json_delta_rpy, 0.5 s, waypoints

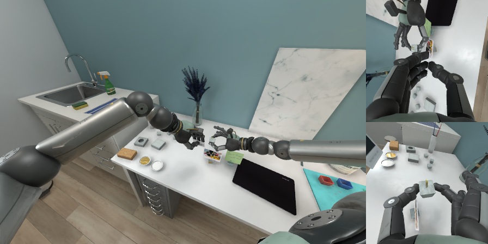R 546 -375 173, 78 51 -37, 62 -73 30, 23, tips 0 -22 144, 23 78 145, 0 19 146, -23 77 145. L 492 -244 263, 7 -67 -74, -59 57 -58, 0, tips 0 10 144, 23 -3 146, 0 -3 146, -23 -3 146. Camera 136 -35 651, 76 -30 -57, -36 -93 0

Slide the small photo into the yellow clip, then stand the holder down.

{"right": {"position": {"x": -0.4, "y": 69.8, "z": 6.0}, "rotation": {"roll": -2.1, "pitch": -2.5, "yaw": 0.2}, "grip": 0.07, "thumb": {"thumb_x": 0.0, "thumb_y": 15.9, "thumb_z": -5.9}, "index": {"index_x": 0.0, "index_y": 0.1, "index_z": -0.1}, "middle": {"middle_x": 0.0, "middle_y": -22.2, "middle_z": -8.9}, "ring": {"ring_x": 0.0, "ring_y": -0.4, "ring_z": 0.1}}, "left": {"position": {"x": 34.4, "y": -29.8, "z": 23.8}, "rotation": {"roll": 9.5, "pitch": 9.4, "yaw": 1.4}, "thumb": {"thumb_x": 0.0, "thumb_y": -13.6, "thumb_z": -7.0}, "index": {"index_x": 0.0, "index_y": 7.7, "index_z": -3.6}, "middle": {"middle_x": 0.0, "middle_y": 7.7, "middle_z": -3.6}, "ring": {"ring_x": 0.0, "ring_y": 7.7, "ring_z": -3.6}}}
